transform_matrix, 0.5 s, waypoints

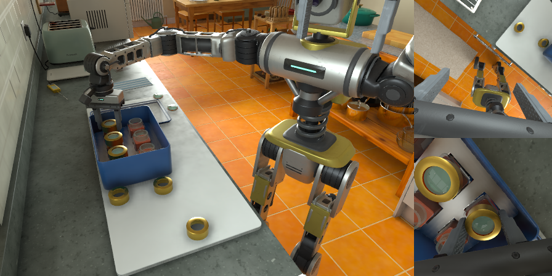R 440 -488 94, 0 0 -100, 59 -81 1, 53. L 369 164 480, 0 0 -100, 0 -100 0, 110. Base. Camera 878 343 615, -62 -56 -54, -67 74 -1
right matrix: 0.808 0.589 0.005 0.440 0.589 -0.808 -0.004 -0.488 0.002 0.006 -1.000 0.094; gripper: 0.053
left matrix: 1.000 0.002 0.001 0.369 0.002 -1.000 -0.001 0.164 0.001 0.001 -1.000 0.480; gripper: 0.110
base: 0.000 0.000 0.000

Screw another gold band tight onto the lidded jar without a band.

right matrix: 0.922 0.387 0.005 0.439 0.387 -0.922 -0.005 -0.489 0.002 0.007 -1.000 0.093; gripper: 0.047
left matrix: 1.000 0.002 0.001 0.369 0.002 -1.000 -0.001 0.163 0.001 0.001 -1.000 0.480
